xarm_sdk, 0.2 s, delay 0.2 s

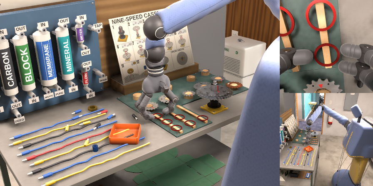R 701 -282 839, -1 0 -100, 40 92 0, 41, tips 0 -32 159, 15 31 160, -15 31 160. Camera -172 675 1521, 65 -64 -41, -72 -69 -5
arm.set_servo_cartesian([700.5, -281.6, 838.5, -179.8, -0.5, 156.3])
arm.set_gripper_position(227)
arm.move_thumb(0.0, -32.4, 158.7)
arm.move_index(15.2, 30.6, 160.0)
arm.move_middle(-15.2, 30.8, 159.9)

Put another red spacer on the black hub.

arm.set_servo_cartesian([700.5, -281.9, 836.5, -179.9, -0.5, 156.3])
arm.set_gripper_position(174)
arm.move_thumb(0.0, -22.4, 158.7)
arm.move_index(15.2, 22.6, 160.0)
arm.move_middle(-15.2, 22.8, 159.9)
